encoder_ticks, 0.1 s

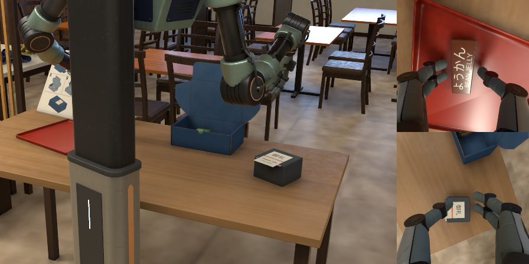R joints 7 7 114 30 -112 15, 447 -182 287, 9 35 -93, 100 -4 8, 33, tips 0 -26 146, 12 25 147, -12 25 147. L joints -23 39 78 43 -58 10, 254 503 25, 0 0 -100, -95 -33 0, 51, tips 0 34 145, 12 -34 146, -12 -34 146. Torso joints 935. Base. Camera -994 -1011 715, 74 58 -33, 62 -78 3
2126,2128,3342,2387,771,2216,33,0,-26,146,12,25,147,-12,25,147,1792,2496,2933,2540,1385,2163,51,0,34,145,12,-34,146,-12,-34,146,935,0,0,2048

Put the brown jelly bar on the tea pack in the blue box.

2126,2128,3342,2388,771,2216,34,0,-26,146,12,25,147,-12,25,147,1797,2490,2924,2539,1389,2156,53,0,36,145,12,-36,146,-12,-36,147,935,0,0,2048
